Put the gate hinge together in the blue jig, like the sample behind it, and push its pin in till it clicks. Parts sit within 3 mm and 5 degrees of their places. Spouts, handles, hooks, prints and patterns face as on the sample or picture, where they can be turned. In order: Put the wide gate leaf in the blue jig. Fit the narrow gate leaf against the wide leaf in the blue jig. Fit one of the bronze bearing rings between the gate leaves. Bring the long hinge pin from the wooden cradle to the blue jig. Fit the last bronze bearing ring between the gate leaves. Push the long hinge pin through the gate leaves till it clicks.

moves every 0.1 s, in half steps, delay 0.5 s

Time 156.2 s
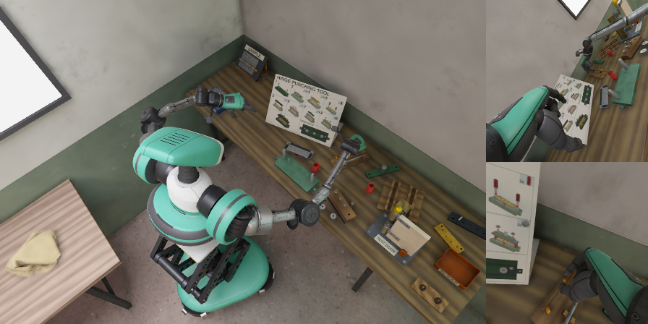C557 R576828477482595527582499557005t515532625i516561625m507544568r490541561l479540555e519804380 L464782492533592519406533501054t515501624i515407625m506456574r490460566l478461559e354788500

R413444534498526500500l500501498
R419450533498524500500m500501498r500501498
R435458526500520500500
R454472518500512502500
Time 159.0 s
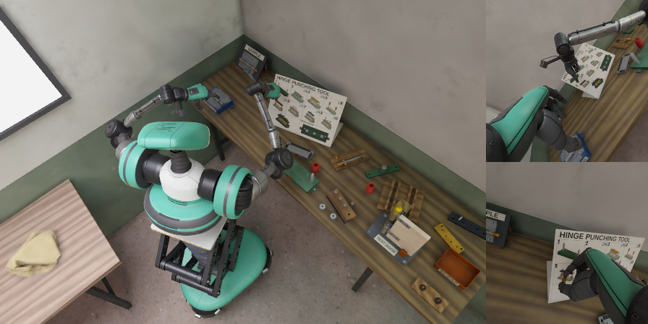C557 R481801544483595527585500553005t516533625i515561626m507545565r490542558l478541552e492800450 L414782516523592530412533465054t515501624i515407625m506456574r490460566l478461559e306787479

B503505537
B502503525
B501501512
hold
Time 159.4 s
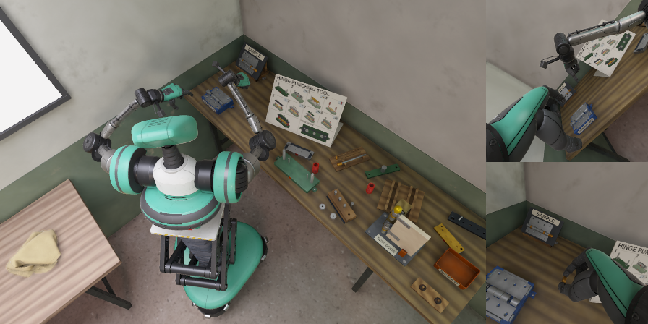C557 R444801561478595523572500569005t516533625i515561626m507545565r490542558l478541552e476800471 L385782519516592534421533448054t515501624i515407625m506456574r490460566l478461559e288787462

hold
R495508506500502500500t500507498i502491497m500500499 B500500500
R485520515500504500500
R469542527500508500500
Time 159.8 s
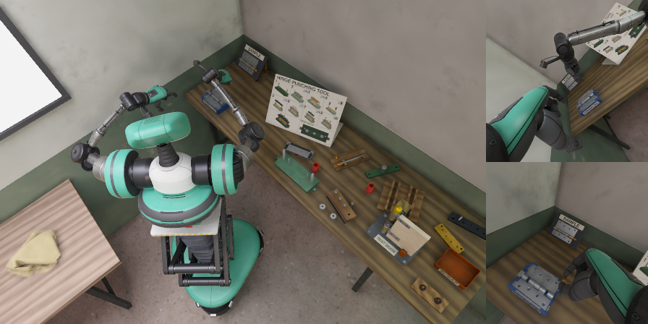C557 R426801566476595521565500576005t516533625i515561626m507545565r490542558l478541552e468800478 L371782519513592536427534440054t515501624i515407625m506456574r490460566l478461559e282787454

R460560541500512500500
R453574550500514500500
R451580552502516502500
R454580546502516502500
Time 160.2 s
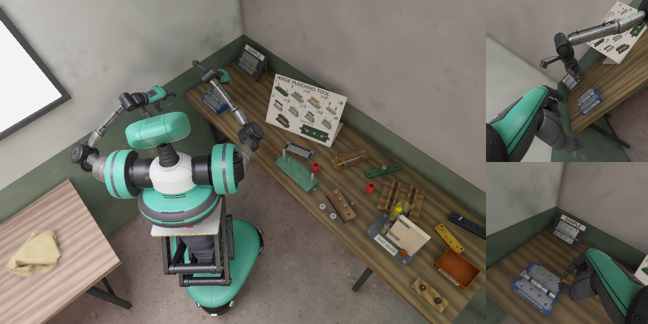C557 R426803567476595521565500576005t515533625i516560626m507545565r490542558l478541552e467801478 L372782519513592536427533440054t515501624i515407625m506456574r490460566l478461559e282787454

R463576537502512500500
R478558522
R491538509502504500500
R500518502
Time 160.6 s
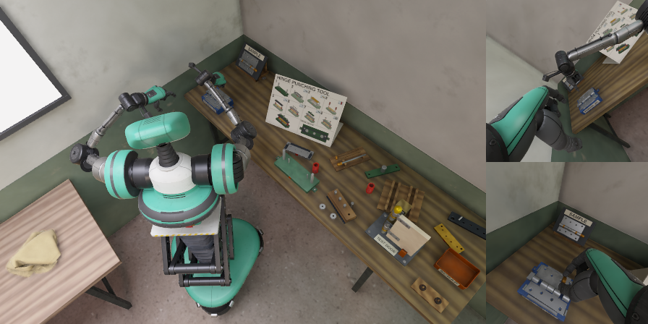C557 R417816576477595522572500570005t515532625i516560626m507545564r490542558l478541552e455800480 L372782519513592536427533440054t515501624i515407625m506456574r490460566l479461559e282787454

R500506500500500500500
hold
hold
R500498500500500498500
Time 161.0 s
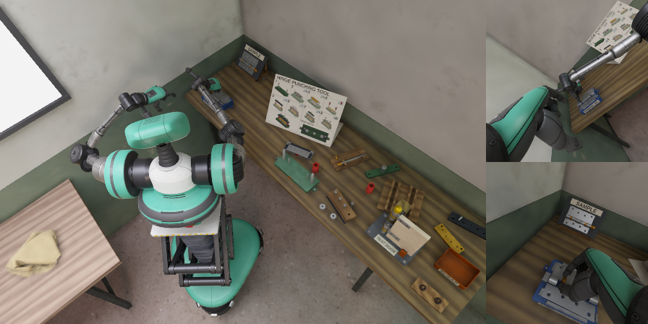C557 R411830583479595525576500565005t515532625i516560626m507545564r490542558l478541552e446799481 L371782519513592536427533440054t515501624i515407625m506456574r490460566l478461559e282787454

R498498502502500498500
R498502502t501508498i500494498
R500508500t501506499i500496499m500499501r500500501l500500501
R500514500m500499502r500499501l500499501
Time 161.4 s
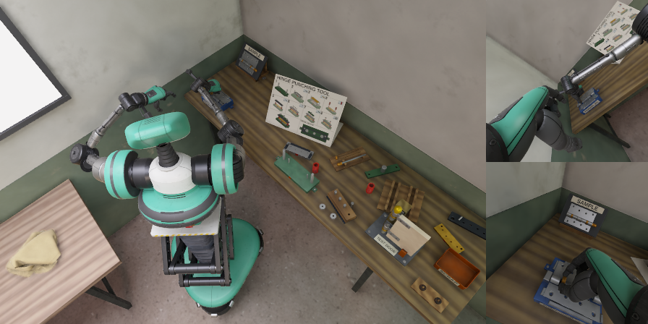C557 R411831583479594525576500565006t515532625i516560626m507545564r490542558l478541552e445799481 L371782519513592536427533440054t515501624i515407625m506456574r490460566l478461559e282787454

R502518500m500499503r500499502l501499502
R502520498t499507498i500495498
R502518498t498508498i500494498
R502514498i501493498m500500499r499500499l500500499
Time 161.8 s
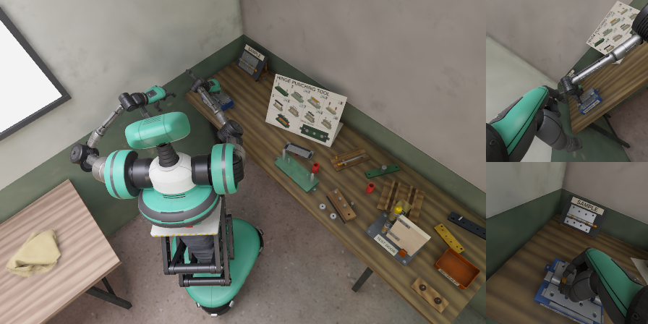C557 R410831583480594526576499565006t515532625i516560626m507545564r490542558l478541552e445799480 L371782519513592536427533440054t515501624i515407625m506456574r490460566l478461559e282787454

R504512498t498508498i501492498
Rm500501498r500501498l500501498
hold
Rr500501499
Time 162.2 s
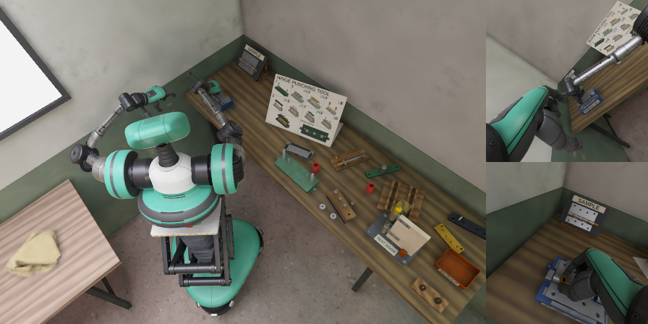C557 R410834583479594526576499565005t517532625i516561625m507544567r490541560l479540554e445799480 L371782519513592536427533440054t515501624i515407625m506456574r490460566l478461559e282787454

R502506498
R502502498500500500500
R502498498502500502500
R502496498504500502500
R502498498505500507500
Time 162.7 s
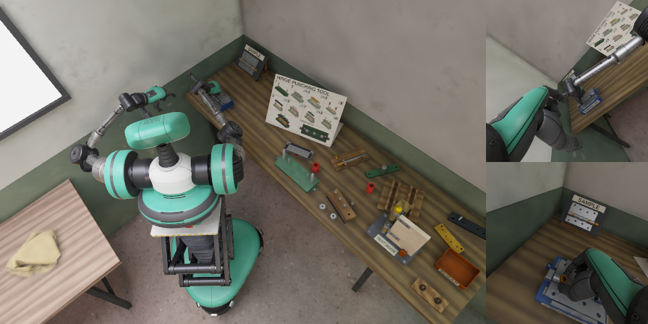C557 R410834583479594527576498565005t517532625i516560625m507545565r490542558l479541552e445800480 L371782519513592536427533440054t515501624i515407625m506456574r490460566l478461559e282787454

R502498498509500509500e525516492
R504500496517500516500
R504500496522500518500
R504500496524500520500
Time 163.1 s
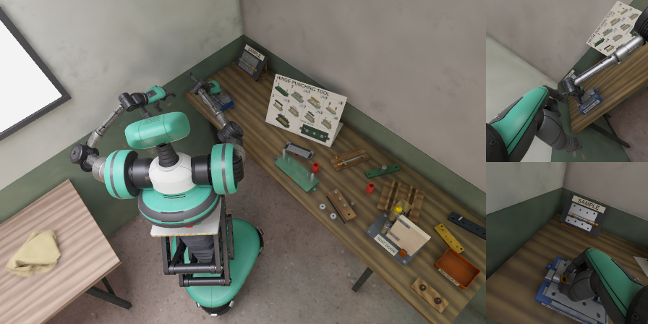C557 R410833583478594528576498565006t517532625i515560626m507545565r490542558l478541552e446801480 L371782519513592536427533440054t515501624i515407625m506456574r490460566l478461559e282787454

R504500496524500520500
R502500496519500516500
R500500498511500511500
Rt499507498i501493498
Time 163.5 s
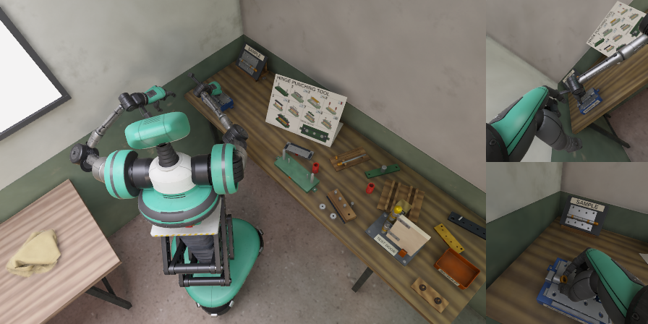C557 R410833583470587538576498565006t516532625i515560626m507545565r490542558l478541552e452806477 L372782519513592536427533440054t515501624i515407625m506456574r490460566l479461559e282787454

Rt499506498i501495498r500500501l500500501
Rm499499501r500499501l500499501
Rm499499502r500499502l500499502
hold
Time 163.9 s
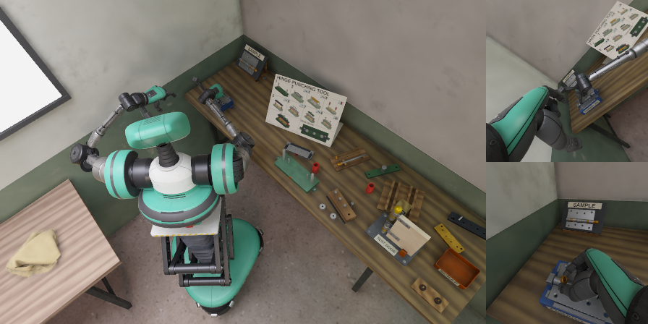C557 R410833583460578549576499565006t515532625i515560626m507545565r490542558l478541552e457813472 L372782519513592536427533440054t515501624i515407625m506456574r490460566l478461559e282787454

R500502500
R500504502
R500504502
R500504502t501506499m500500501
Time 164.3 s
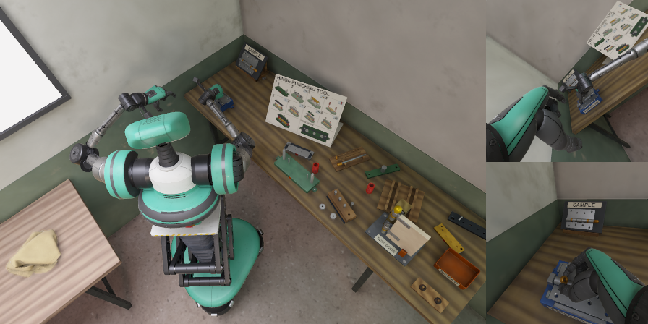C557 R410833583459577549576499565006t514532625i516561625m506544566r490542559l478540553e457813472 L371782519513592536427533440054t515501624i515407625m506456574r490460566l479461559e282787454

R500506502
R500508500
hold
R500506500
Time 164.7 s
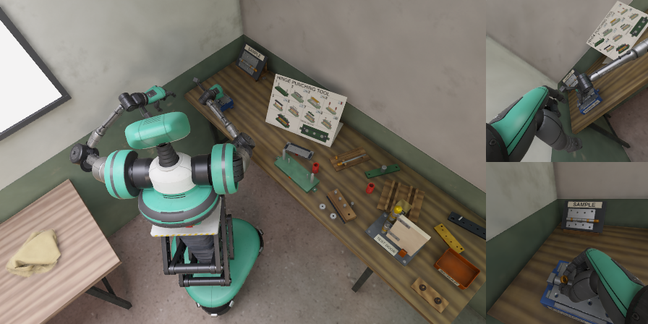C557 R410834584459577549576499565005t514532624i516561625m506544567r490541560l478540554e457813472 L371782519513592536427533440054t515501624i515407625m506456574r490460566l478461559e282787454

Ri501494499l501500500
Rt500507498i501493498m500500499
Rt500506499i501495499
Rt500502499i500498499l499500500
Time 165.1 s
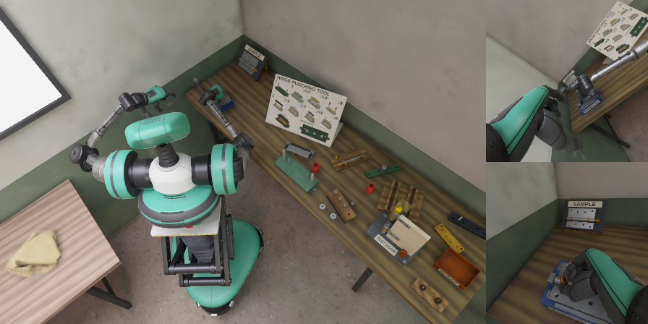C557 R410834584459577549576499565005t515532625i516561625m506544568r490541560l478540554e457813472 L372782519513592536427533440054t515501624i515407625m506456574r490460566l479461559e282787454

R500504498t500499500i500501500m500500501
Rt500498500i500502500m500500501
R500502498t500498500i500502500
R500498498t500497500i500502500
Rt499494500i499505500m500500501r500500501l501500501
R500494498t499494500i499506500m500500502r500499503l501500502
R500492496m500499503r500499505
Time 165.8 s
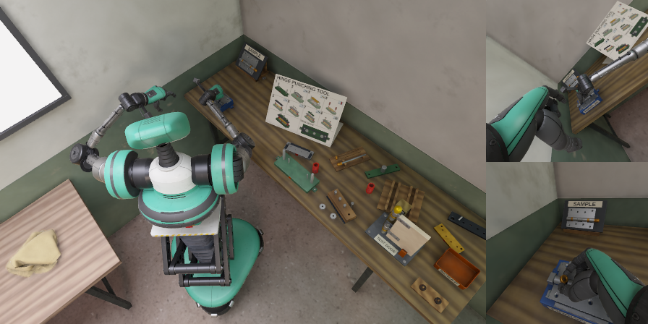C557 R410834584459577549576499565007t516531625i516562625m506544568r490541560l478540554e457813472 L371782519513592536427533440054t515501624i515407625m506456574r490460566l479461559e282787454

Rm500499504l500500502
Rr500500502l500500502
R500498500m500500502r500500502
Rm500501502
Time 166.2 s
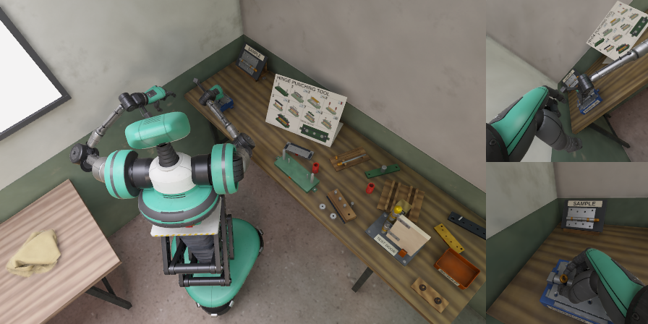C557 R410834584459577549576499565013t515527625i516566625m506544569r490541560l478540555e457813472 L371782519513592536427533440054t515501624i515407625m506456574r490460566l478461559e282787454

Rl501500501
hold
R500500498
R502500496l500499501 B502501500
R505500492 B504502500
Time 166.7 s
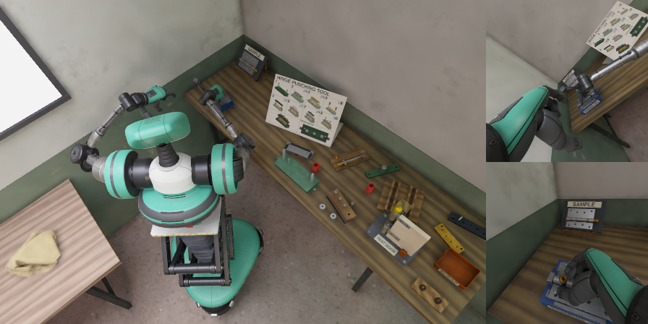C557 R410833583459577549576499565018t515524625i515570625m506543573r490540566l478540558e457813472 L371782519513592536427533440054t515501624i515407625m506456574r490460566l478461559e282787454

R505500488 B506503500
R507500485 B508504500
R510498481 B510505500
R512500479e525508490 B511506500
R512500477 B512507500
R514498475 B513507500
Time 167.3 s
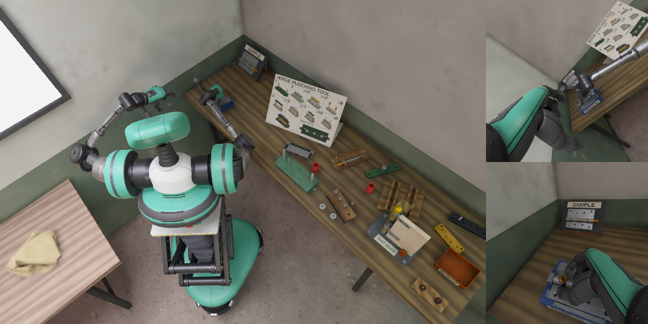C557 R410833583459577549576499565018t515524625i515570625m506543574r490540566l478539559e458814472 L371782520513592536427533440054t515501624i515407625m506456574r490460566l478461559e281787455

R512498473 B513507500
R516500473 B514507500
R516500473 B514508500
R514500473 B514508500
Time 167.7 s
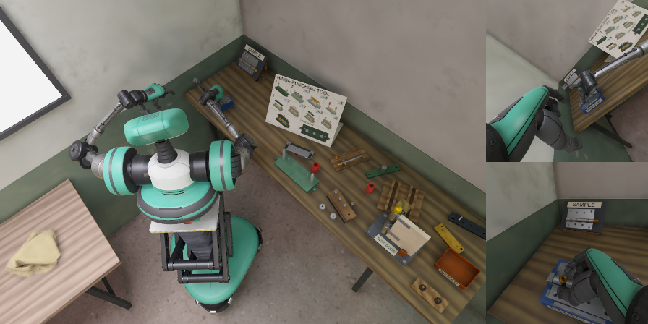C557 R410833583460577549576499565018t515524625i515570625m506543574r490540566l478539559e460816474 L369782524513592536427533440054t515501624i515407625m506456574r490460566l478461559e279787460

R512500473 B513507500
R512498473 B513507500
R512498477 B512506500
R512498481 B511506500
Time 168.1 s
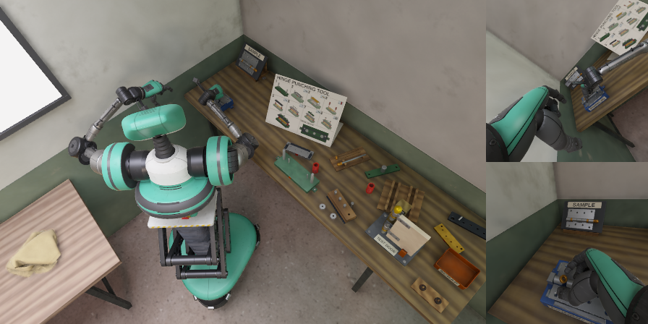C557 R410833583459577549576499565018t515524625i515570625m506543574r490540566l478539559e461819476 L366782530513592536427533440054t515501624i515407625m506456574r490460566l478461559e276787466

R510500483 B509505500
R507500485 B507504500
R505498488 B505503500
R505498492
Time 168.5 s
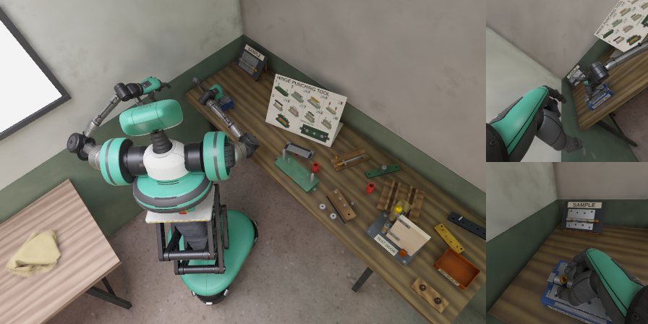C557 R410833583459577549576499565018t515524625i515570625m506543574r490540566l478539559e462821478 L363782536513592536427533440054t515501624i515407625m506456574r490460566l478461559e273787471

B501501500
hold
hold
hold
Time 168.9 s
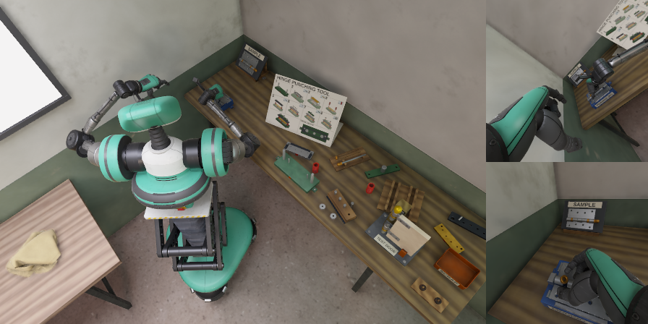C557 R409834584459577549576499565018t515524625i515570625m506543574r490540566l478539559e463822479 L361782539513592536427533440054t515501624i515407625m506456574r490460566l478461559e271787475

R500498500496500496500
R500498500493500491500
R498496502487498485500
R496496504482496480500
R495496506478498476500
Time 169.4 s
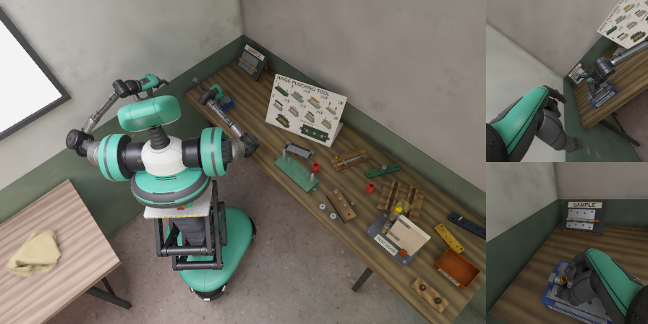C557 R409833584459577549576499565018t515524625i515570625m506543574r490540566l478539559e463822479 L360782540513592536427533440054t515501624i515407625m506456574r490460566l478461559e271787475

R495498506476498474500
R495498506474498472500
R496498504474496472500
R494496503476496472500
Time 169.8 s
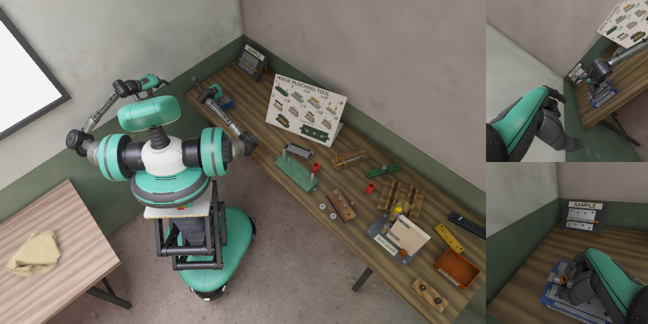C557 R409833584465583543576498565018t515524625i515570625m506543574r490540566l478539559e460819484 L360782540513592536427533440054t515501624i515407625m506456574r490460566l478461559e271787475

R494498503476498474500
R496498504474498474500
R496500504474496472500
R495498506476496472500
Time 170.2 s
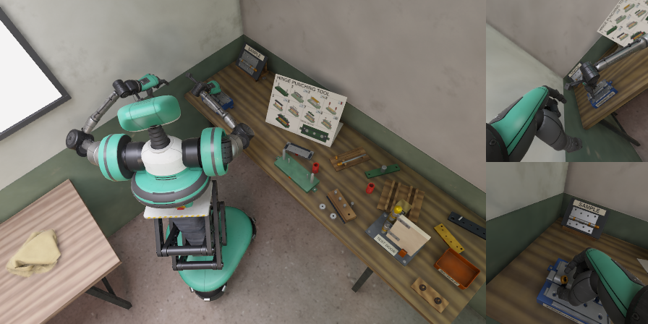C557 R409833584482595527574495567018t515524625i515570625m506543574r490540566l478539559e453813492 L360782540513592536427533440054t515501624i515407625m506456574r490460566l479461559e271787475

R493500505476498474500
R494500503478498474500
R494500503480496476500e452452516
R496500504483496482500
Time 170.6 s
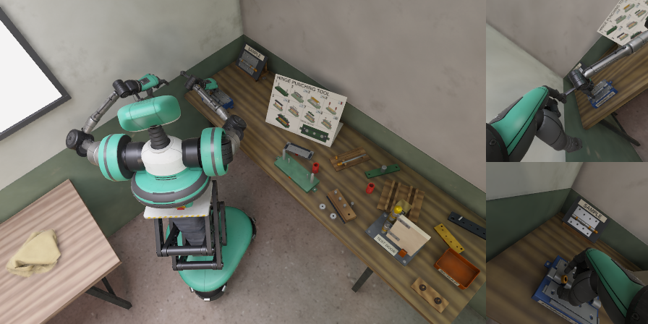C557 R409833584501600509572493569018t515524625i515570625m506543574r490540566l478539559e444805498 L360782540513592536427533440054t515501624i515407625m506456574r490460566l478461559e271787475

R500498502489498489500
hold
hold
hold
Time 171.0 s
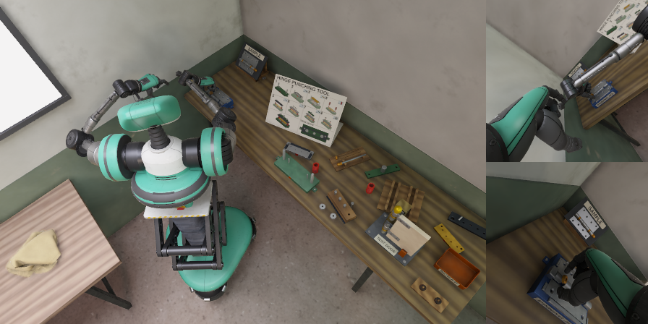C557 R409833584521598492569491572018t515524625i515570625m506543574r490540566l478539559e433796502 L360782540513592536427533440054t515501624i515407625m506456574r490460566l478461559e271787475

R498498500t500506500i500495500e504492504
R498496502e501488506
Rt500506500i500495500e500492504
Rt500505500i500495500
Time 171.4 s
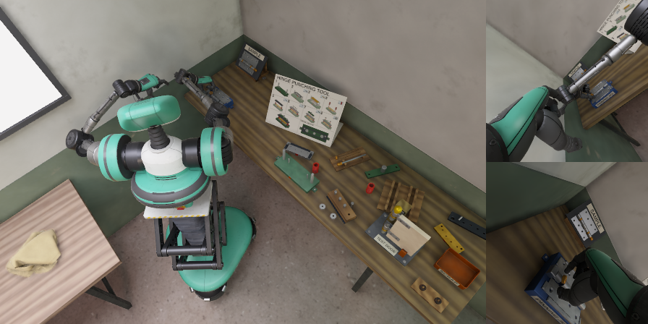C557 R409833585527595485568492573018t515524625i515570625m506543574r490540566l478539559e429792503 L360782540513592536427533440054t515501624i515407625m506456574r490460566l479461559e271787475

Rt500505500i500495500
Rt500505500i500495500
Rt500501500i500499500
Rt500505498i501495498m500500499r500500499
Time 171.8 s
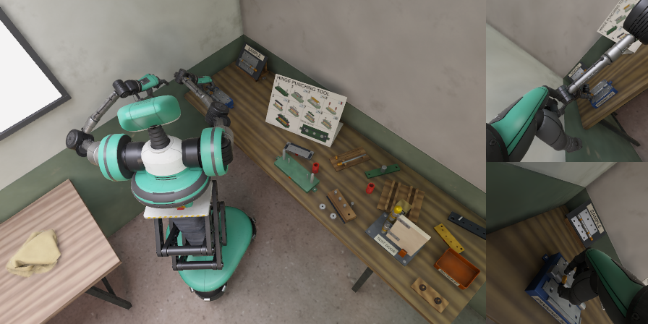C557 R409832585527595486568491573011t515529625i515566625m506543574r490540566l478539559e430791504 L360782540513592536427533440054t515501624i515407625m506456574r490460566l478461559e271787475

Rt500508497i501492497m500500497r500500497l501500497
hold
Rt501508498i501492498m500500497r500500497
R500498498m500500497r500500497l501500498
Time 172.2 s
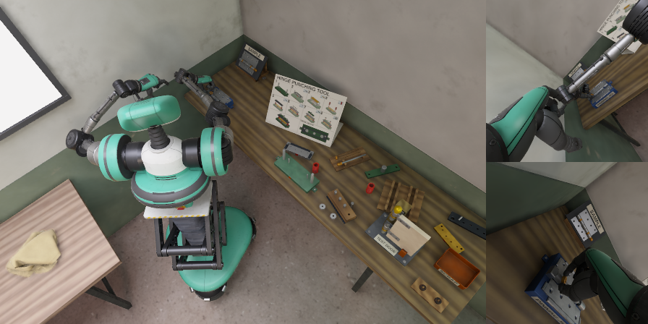C557 R409832585527595486568492573006t515532625i515562626m506543574r490540566l478539559e430791504 L360782540513592536427533440054t515501624i515407625m506456574r490460566l478461559e271787475

R500492498m500500497r500500497l500500498
R500488500m500500497r500500497l500500498
R502488500506502505500t500508498m500500497r500500497l500501498e518498504
R502490498509502511500
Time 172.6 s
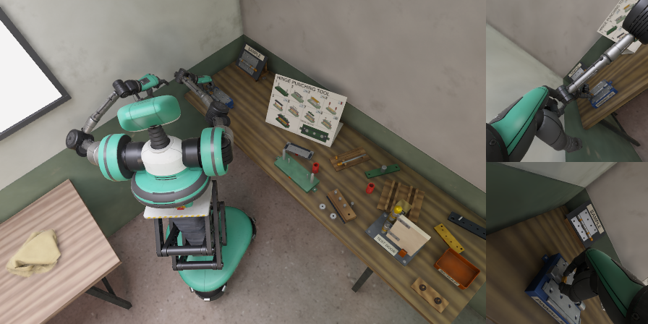C557 R409832585527595486568492573004t515533624i515561625m506544572r490540564l479539557e430791504 L360782540513592536427533440054t515501624i515407625m506456574r490460566l479461559e271787475

R506494497515504517500m500500497r500501498l500501498
R507496495520504524500
R509498493524504526500
R507498493524504526500r499501499l500501499
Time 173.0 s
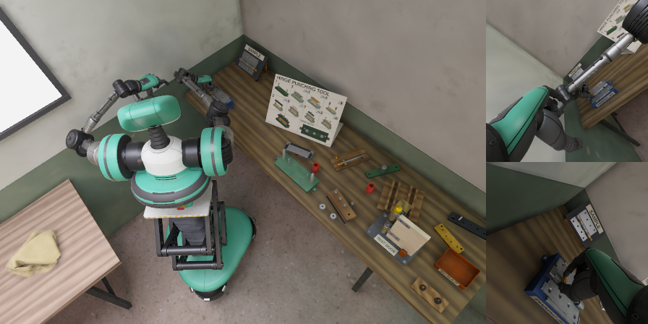C557 R408831585527595486568492573004t515533624i516561625m506544568r490540560l479539555e431790504 L360782540513592536427533440054t515501624i515407625m506456574r490460566l478461559e271787475

R507498495522504528500
R507498495522504528500
R507500493522504526500
R507500493522504526500
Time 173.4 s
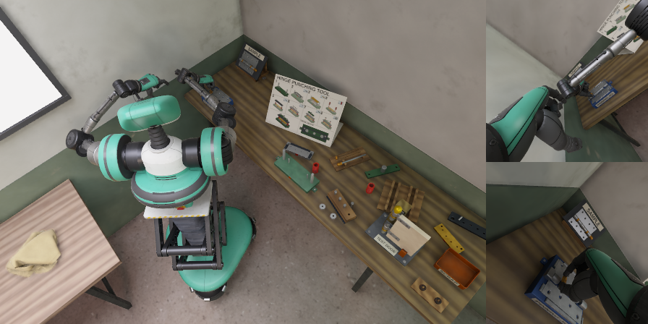C557 R409830585513599498570492571004t515533624i516561625m507544565r490541558l479540552e443797502 L360782540513592536427533440054t515501624i515407625m506456574r490460566l478461559e271787475

R507500495524504528500
R507502495524504528500
R505502494522504526500
R505502494522504526500
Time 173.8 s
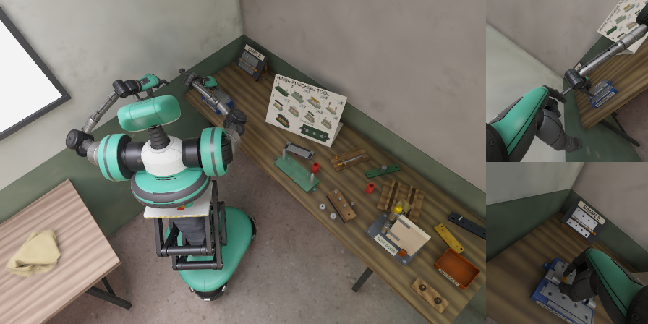C557 R409830584493599515573495568004t515533624i516561625m507544565r490541557l478541552e453804497 L360782540513592536427533440054t515501624i515407625m506456574r490460566l478461559e271787475

R505502494522504526500
R505502494520504524500
R505500494515502517500
R504500496509502511500
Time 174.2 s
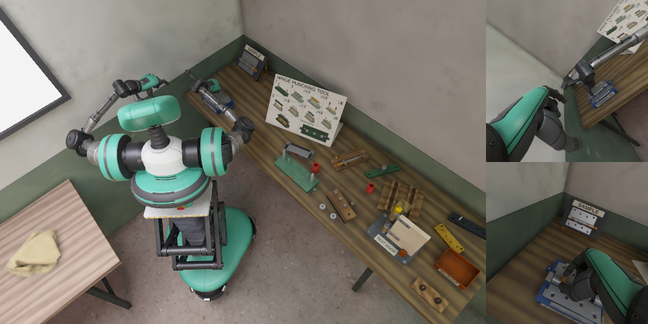C557 R410831583475592531576498565004t515533624i516561625m507544565r490541557l478541552e461812490 L360782540513592536427533440054t515501624i515407625m506456574r490460566l479461559e271787475

R500500498505502507500
hold
R500498500500500500500
hold
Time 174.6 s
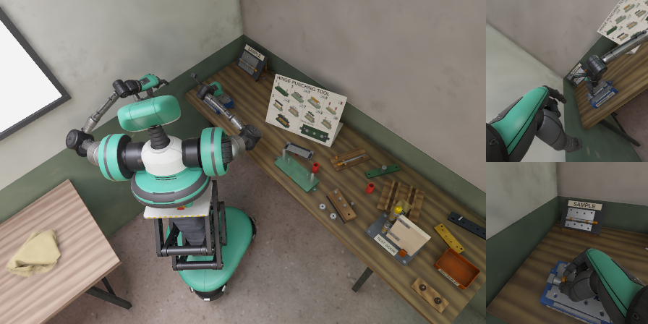C557 R410831583461580545577502564004t515533624i516561625m507544565r490541557l478541552e466817483 L360782540513592536427533440054t515501624i515407625m506456574r490460566l478461559e271787475

R500500500
R500502500
R500506500
R500506500
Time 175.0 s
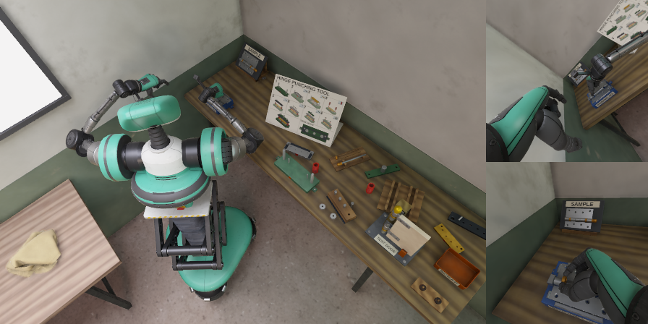C557 R410831583458577548578503563004t515533624i516561625m507544565r490541557l478541552e467818482 L360782540513592536427533440054t515501624i515407625m506456574r490460566l479461559e271787475

R500506500
R500506500
R500506498
R498506498
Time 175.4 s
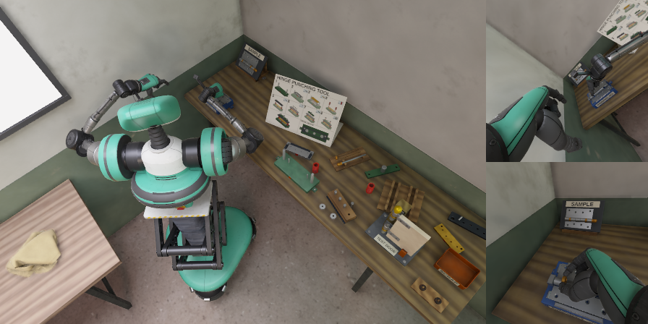C557 R410831583458577548577503563004t515533624i516561625m507544565r490541557l478541552e467818482 L360782540513592536427533440054t515501624i515407625m506456574r490460566l478461559e271787475

R500506500
hold
hold
Rt502508498m500501499r500501500
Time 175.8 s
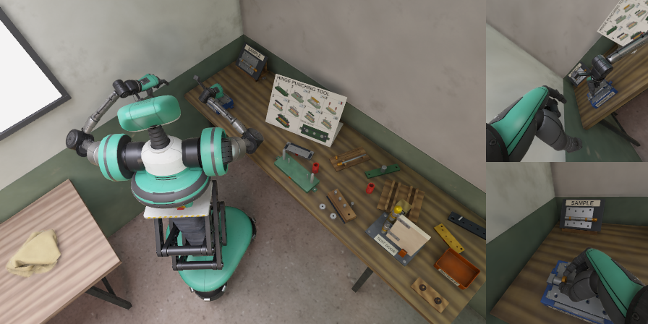C557 R410833583458577548577503563004t515533624i516561625m507544565r490541557l478541552e467818482 L360782540513592536427533440054t515501624i515407625m506456574r490460566l479461559e271787475

hold
hold
R498504498
R498508498
